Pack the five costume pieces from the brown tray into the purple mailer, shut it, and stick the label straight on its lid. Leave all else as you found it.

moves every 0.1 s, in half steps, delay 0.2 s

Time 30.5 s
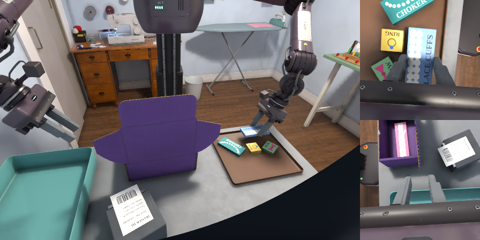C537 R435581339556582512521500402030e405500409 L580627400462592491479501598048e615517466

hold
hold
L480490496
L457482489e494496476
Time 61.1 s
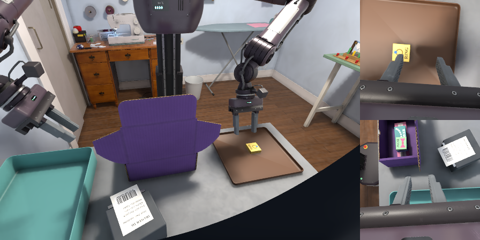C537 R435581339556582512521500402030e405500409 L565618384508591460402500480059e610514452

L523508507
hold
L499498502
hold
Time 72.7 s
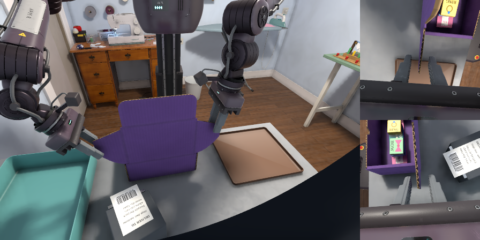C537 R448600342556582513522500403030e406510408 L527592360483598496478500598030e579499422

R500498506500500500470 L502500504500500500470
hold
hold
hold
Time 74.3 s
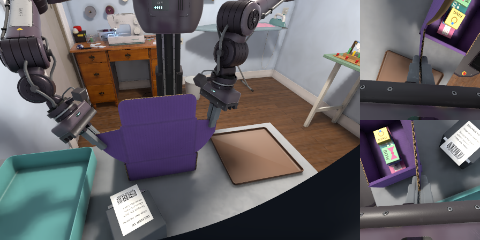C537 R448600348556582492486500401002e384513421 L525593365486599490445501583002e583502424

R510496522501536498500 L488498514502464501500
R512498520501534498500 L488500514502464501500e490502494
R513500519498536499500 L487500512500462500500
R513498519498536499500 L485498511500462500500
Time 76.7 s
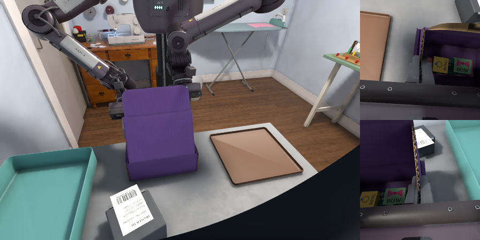C537 R459610366519544412402502480002e382536432 L509602379514578438403499476002e562509415

hold
hold
R502500501500498500500
L500496506
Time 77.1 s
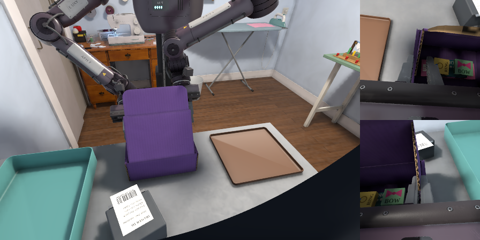C537 R458611367518538409402501481002e385540432 L508603380516573434403499476022e559512415

L499482517e491482495
L494466529e474460491
L489446538500506500500e465428494
L485430540503514500500e470400501
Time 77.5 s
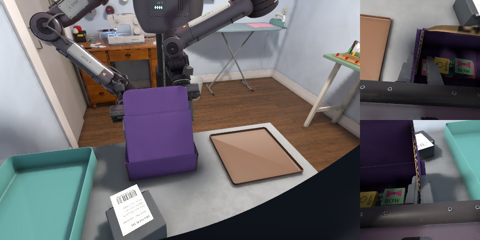C537 R458611367518538409402501481002e384540432 L508602382516573434403499476022e558510415

L484420531507524498500e498384514
L486418520511532496500e533398526
R503500503 L486420514511536496500e564420533
L485420511511536499500
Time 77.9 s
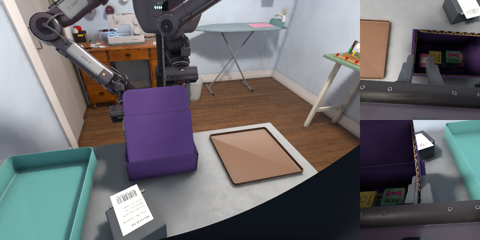C537 R458611367519537409402501480002e384540432 L505588389509575434401500487022e553490415

L484426507511536499500
L482438503510536498540e575480535
L481454494510536498540e568498529
L483468486511536496540
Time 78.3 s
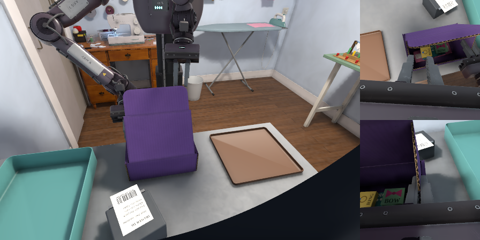C537 R458611367519537409402501480002e384540432 L501571391494580440401502514022e567476423

L483480477511536496540
L482490474511538499533
L482496472511538499500
L484496473510536498500
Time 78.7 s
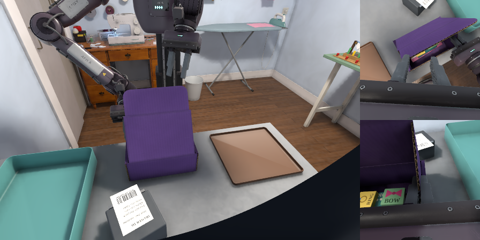C537 R458611367519537409402501480002e384540432 L497564388481585450408503540044e578476428

L484496473510536498500
L484494473510538498500
L484494473510538498500
L484496473510536498500
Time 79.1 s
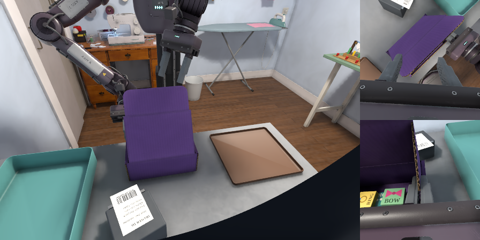C537 R458611367519537409402501480002e384540432 L493563382470589465423500564063e581478429

L484496476510536498500
L485496474510536498500e460496482
L485504471510536498500e450496478
L482516469510534498500
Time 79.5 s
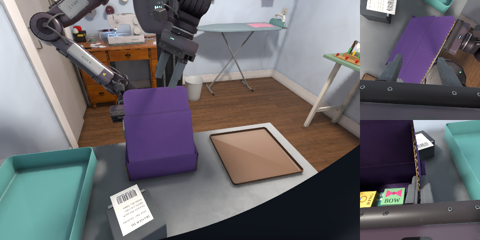C537 R458611367519537409402501480002e384540432 L489562375464591481444495583063e577478426

L480540465510532498500
L480558465507528498500
L482556472504520498500
L488540480503512500500
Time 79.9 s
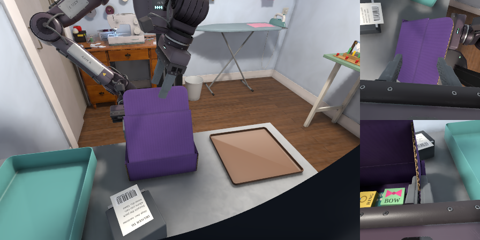C537 R458611367519537409402501480002e384540432 L485567368463593498468489594063e564479420

L495520490500506500500
L501506498500502500500
L503498503
hold
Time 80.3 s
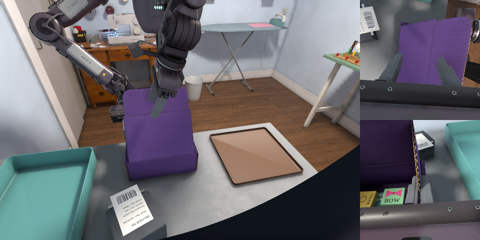C537 R458611367519537409402501480002e384540432 L482576362464593505478486597063e554485416

hold
hold
hold
L503498503
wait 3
L501506517500504500500
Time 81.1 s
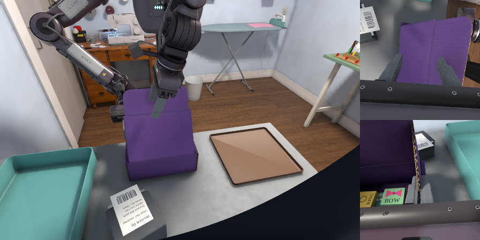C537 R458611367519537409402501480002e384540432 L482576362464593505478486597063e554485416

L499516528498506499500
L498526533497504500500
L498530533497502500500
L497536534496500499500
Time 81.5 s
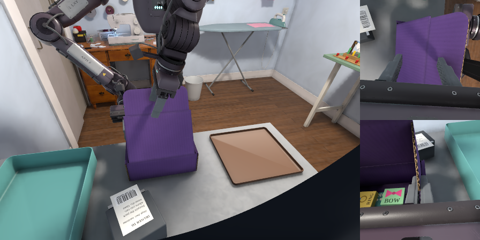C537 R458611367519537409402501480002e384540432 L482578366464593506481487597063e555485417

L498542533
L502546520501500498500
L503548508506502500500
L504544501507502501500
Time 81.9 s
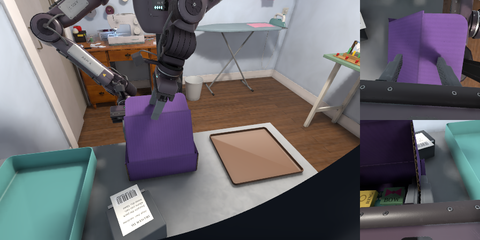C537 R458612367519537409402501480002e385540432 L481585371464593504481489597062e558488416

L505536497507500501495
L505528494507500501500
L506524492507500501490
L506518490507500501500
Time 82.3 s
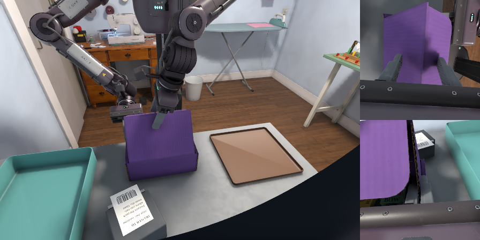C537 R458612367519538409402501480002e385540432 L481593371463592510482482597063e556493415

R503496505498498499516 L505518491507500501500
L505514494506500500497
L504510498
hold
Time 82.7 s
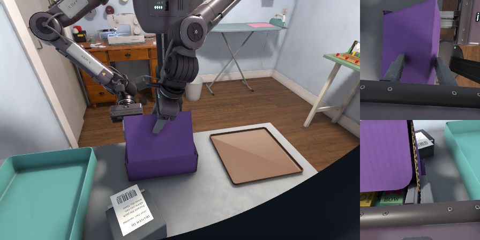C537 R458611367518539410402500480002e384539432 L481595368462591516482476595053e552497414

R503498503
hold
R500498506
R496492523
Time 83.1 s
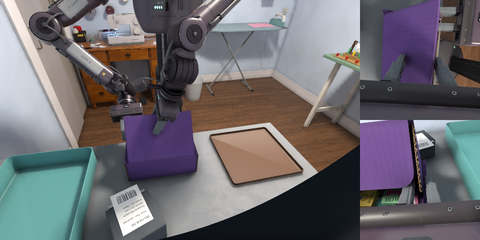C537 R459611367519538409402501480018e384539432 L481596368462591516482476595053e551498414

R491482542500500500540
R482472561500500500540e473498529
R470464569504500501540e457488545 L503506503497500500500
R443454546512500502540 L502512510487500497500
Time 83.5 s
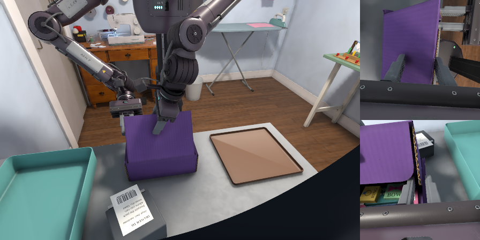C537 R457608373519538410402501479018e382539434 L481596368462591516482476595053e551498414

R420450516520500504529 L501520517475500495500
R412450499523500504500 L500524518471500494500
R415452496523500504500 L501520517474500496500
R432462497520500504500 L501512511484500497500
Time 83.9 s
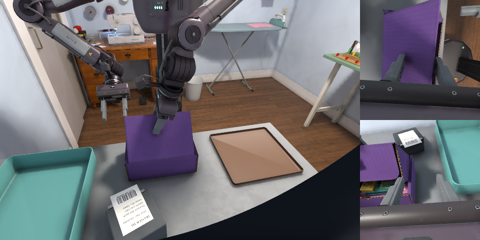C537 R443599381518548414402501480058e368527446 L481599370465593505482488598053e554497414

R453476500513500503500
R477488499
R493496499
R502498501502500501500
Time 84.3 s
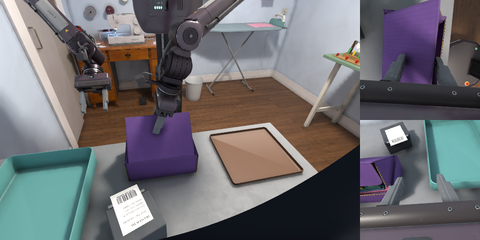C537 R429592380517558420402502480060e359510465 L481601372466594496481498598053e557496415

hold
hold
hold
L502510507488500498500
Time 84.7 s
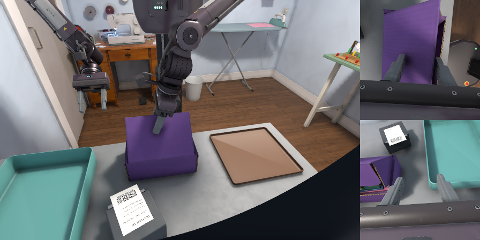C537 R429592380517559421402501480060e358510466 L481601372466594496481498598053e557496415

L502520513477500496500
L500528516471500494500
L500530516468500494500
L501528514473500495500e497520497
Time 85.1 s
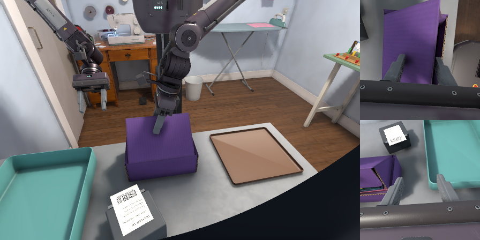C537 R429592380517559421402501480060e358510466 L480603373468594485481509598053e558496415

R502500501 L501524511477500496531e506528500
L502516507487500497500e503522500
Le500512500
L503502503
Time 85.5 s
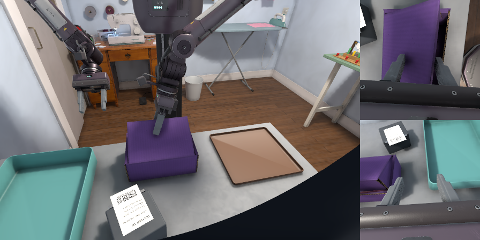C537 R429592380517559421402501480060e358510466 L480608376471590466482529594053e559500415

hold
hold
L500498506
L499496517510502503500
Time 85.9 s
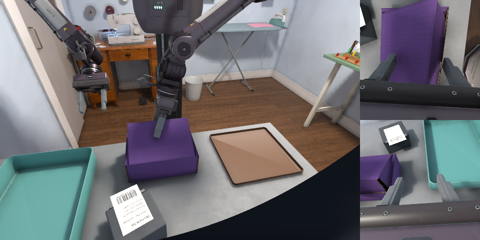C537 R429592380517559421402501480060e358510466 L480609376472590466482529594084e559501415

L497498529520502504500
L498510527527502505500
L497524521532500506500
L500532518527500505500
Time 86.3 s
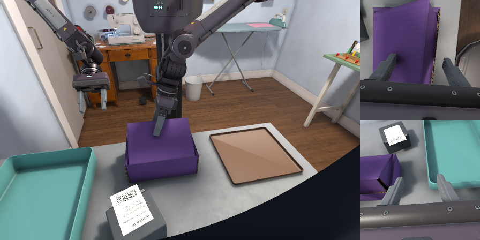C537 R429592380517559421402501480060e358510466 L479609379470592476482520596085e560501415

L500528516520500504500
L500520513513500503500
L501512511
L501508508503500500500
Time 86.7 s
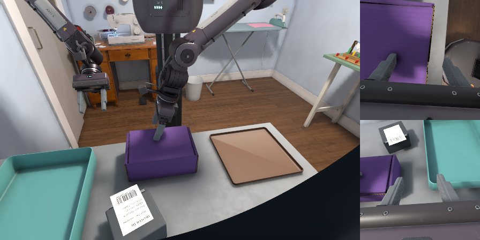C537 R429592380517559421402501480060e358510466 L479614382466594492482502598085e559506415

hold
hold
hold
R504498501505502488500 L503480503
R510498498511504475485 L509460505500498503476
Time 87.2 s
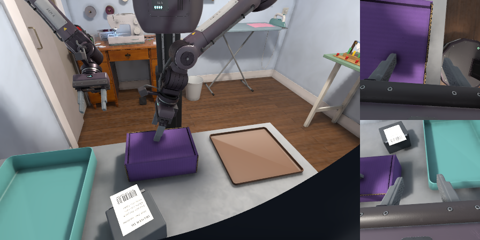C537 R429592380517559421402501480060e358510466 L479616383466594494482500598084e558507414

R521498481517508462500 L533444507498488506500
R534498463520512452500 L561444515496478507500
R544498451525514445500 L581452519494472510500
R549498445525514443500 L591462522492470512500e603478551
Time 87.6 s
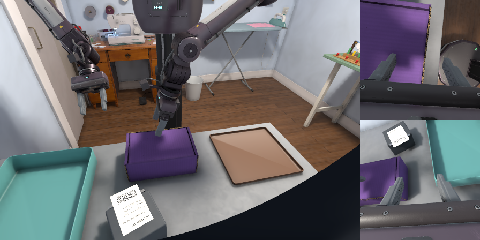C537 R431592378525561425403520484055e358509467 L482609384465593492478500598084e564503416

R548504441525514443500e519516437 L593466524494468513500
R543512434525514443500 L590466524494468513500
R542520426524512444500 L591466522492468512500
R541532424523512449500 L593470524492468512500e595516602
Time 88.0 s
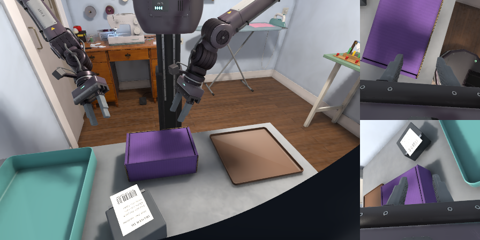C537 R441593365543560433420560502045e361512456 L501599388460589479457502590060e588498427

R538536422520512454500 L593468524494468513500e589526618
R535538422518510457500 L590470524495470512500
R532540425517510462500 L569476517495476509500
R527538428514510465500 L545484512496484505500
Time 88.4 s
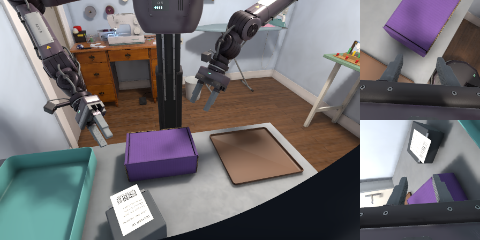C537 R449599348559551438450584521045e369520440 L521592393459584464436501577060e609500450

R518530445511508472500 L520492507499492502500
R511522465507506482500e543530474 L506498502
R504510483504502493500 Le500504497
hold
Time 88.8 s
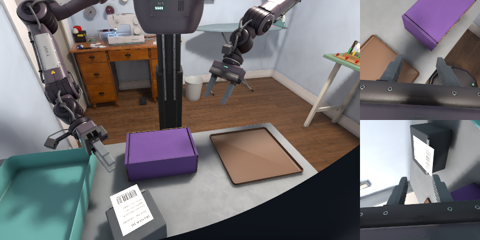C537 R456607332568541439475591533045e381532430 L532589395460581457426500567060e616502466

R499498504500502500500
hold
hold
hold
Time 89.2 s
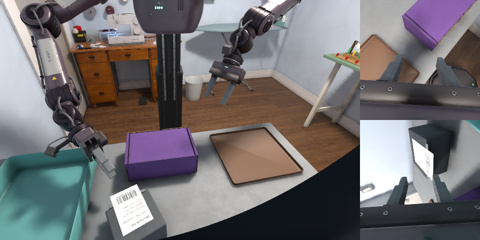C537 R456608330569540439479591535045e384533428 L532589395461581457426500567060e616503466

hold
R500498500
L499498502
hold
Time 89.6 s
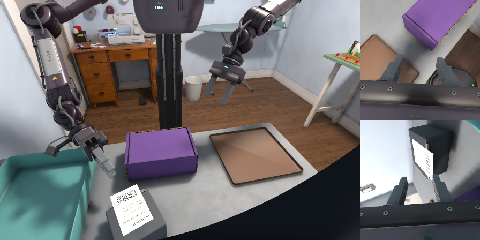C537 R456608330568540439479591535045e384533428 L532589395461581457426500567060e616503466

R499498502
hold
hold
R510510495
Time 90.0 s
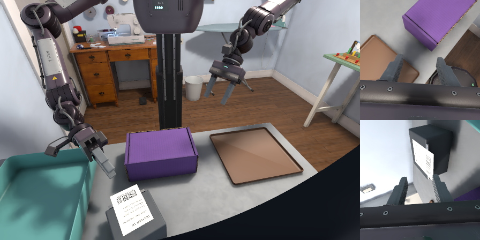C537 R456608330568540439479591535045e384533428 L532589395461581457426500567060e616503466

R518522489
R523528483
R524528478497500500500
R524524481
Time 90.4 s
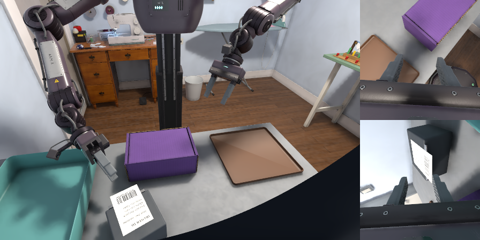C537 R458611328569539439479591535045e387535427 L531589395461581457426500567060e616503466

R521514484500500500500
R516506487
R512504492
R505502497
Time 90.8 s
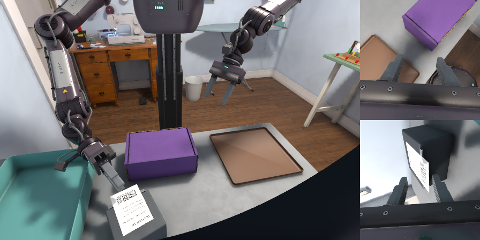C537 R463616323569539439479592534045e395540423 L532589395461581457426500567060e616503466

hold
R499498502
R500498503500500500460
R500498503500500500460
R500498503500500500460
hold
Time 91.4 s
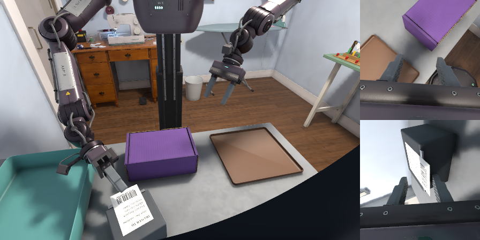C537 R465617322569539439479591534045e398541422 L532589395461581457426500567060e616503466

hold
R499496502500500500469
hold
hold
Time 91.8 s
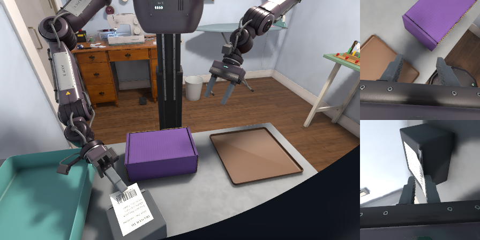C537 R465617322569539439479591535009e398541422 L532589395461581457426500567060e616503466

hold
hold
hold
R499488504
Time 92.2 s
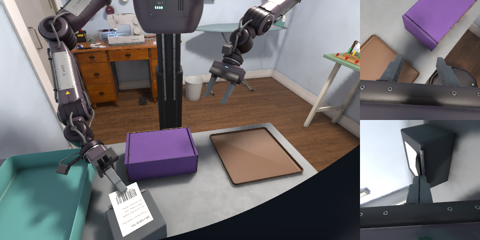C537 R465617322569539439479591535000e398541422 L532589395461581457426500567060e616503466

R498476506
R499466504
R498462506
R496450505
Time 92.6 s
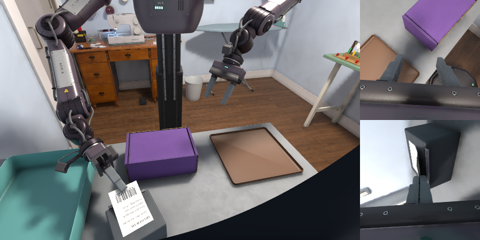C537 R465614322569539439479591535000e396540422 L532589395461581457426500567060e616503466

R495444506
R494444508
R494456508
R496474505
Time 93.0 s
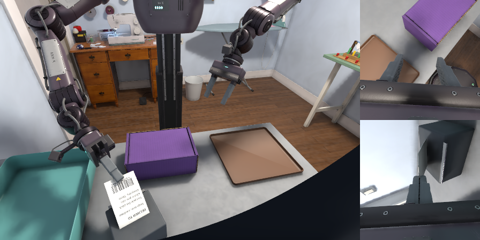C537 R464604323569539439479591535000e390534423 L532589395461581457426500567060e616503466

hold
hold
hold
hold
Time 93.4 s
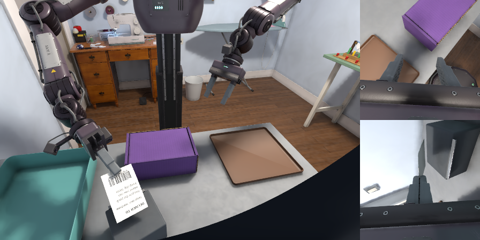C537 R464599323569539439479591535000e387531424 L532589395461581457426500567060e616503466

hold
hold
R499498504
hold
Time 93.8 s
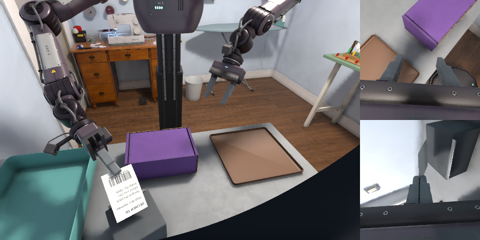C537 R464599323569539439479591535000e387531424 L532589395461581457426500567060e616503466

hold
hold
R507498522497504500500e495498503 L492502491500500500477
R516498543494508498500e486500514 L481504479501500498500
R525498569493514496500 L470508467503500497500
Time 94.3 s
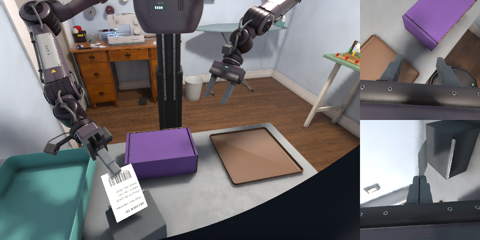C537 R464599323569539439479591535000e386531425 L532589395461581457426500567060e616503466

R531500587490518497500 L464510456503502497500
R536500596490520497500 L459510449501502496500
R538498598488520495500 L459510449502502494500
R538498598488520495500 L461510451504500495500
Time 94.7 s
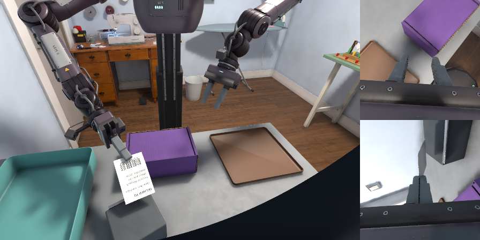C537 R469599337563535430483593531000e381532430 L526591387462582459427500568037e611502453

R538500598488520495500e514542514 L462510449504500495500
R539500599488520495500e526550509 L460510448502502494500
R536502596488518495500 L456512450501502496500
R529514580490516497500 L444516455503500497500
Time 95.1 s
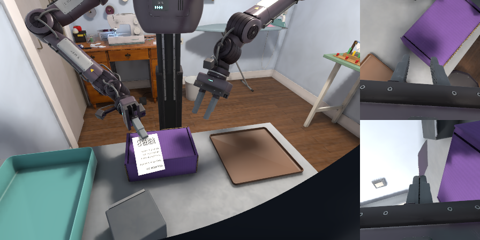C537 R477599358552527419491596526000e381539436 L517593376464585461427501568037e600502438

R523526559494512498500 L430518459
R513534534496506499500 L424520469e425514449
R503536515 L424522478498500499500
R499534510 L431526483
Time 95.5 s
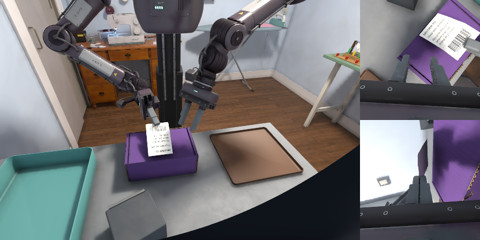C537 R483602375543521412496598521000e388552440 L504597365466587463427501569037e586504426

R500530513 L438530489
R499524510 L456532494
R502516507500500500512 L471530497
R502506504 L487528500
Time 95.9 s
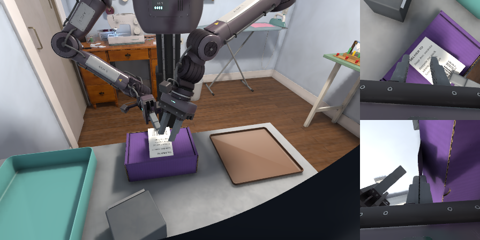C537 R483610378542520412496598520000e392556442 L489603361467587463428502569037e571509418

R500498503 L499526502
R500494503 L502522501
L502520504
L502518504
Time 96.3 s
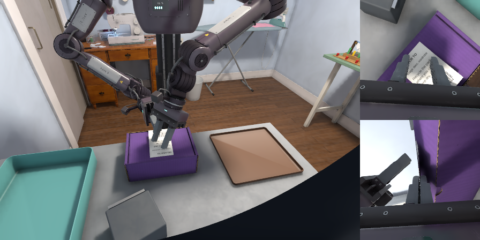C537 R483612379542520412496598520008e392557442 L485610360467587463427502569037e566513417

L502514501
L502512501
L500512503
hold
